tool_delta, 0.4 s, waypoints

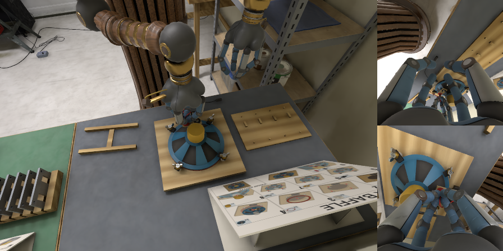R -33 515 380, 0 100 1, 27 -1 96, 5, tips 0 -11 179, 12 0 180, 0 13 179, -13 0 180. L 158 473 565, -12 99 -11, 99 12 -2, 35, tips 0 28 179, 27 0 179, 0 -27 179, -27 0 179. Base. Camera 621, -3 83 56, 100 4 0

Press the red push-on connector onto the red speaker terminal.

R500500500500500500511t500492499i507500500m500506499r494500499 L501499500500500500501t500500500i501500500m500500500r500500500 B500500500
